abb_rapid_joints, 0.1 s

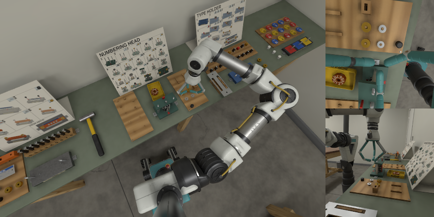R joints 137 68 -115 108 -73 97 55, 457 -305 116, 0 0 -100, -96 28 0, 20, tips 0 -17 164, 13 8 164, -14 8 164. Torso joints 252. Camera 141 -29 869, 34 -12 -93, -35 -94 0
MoveAbsJ [136.5,67.7,-114.8,108.2,-72.9,97.0,54.7], vmax, fine, tool0;
g_MoveTo 19.7;
Set_thumb [0.0,-17.0,163.9];
Set_index [13.4,7.7,163.9];
Set_middle [-14.0,8.2,164.3];
Set_torso [251.5];

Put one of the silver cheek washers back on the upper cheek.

MoveAbsJ [133.9,70.1,-118.6,111.1,-77.6,91.8,55.8], vmax, fine, tool0;
g_MoveTo 13.9;
Set_thumb [0.0,-16.5,165.0];
Set_index [13.3,7.3,164.5];
Set_middle [-13.7,7.7,164.2];
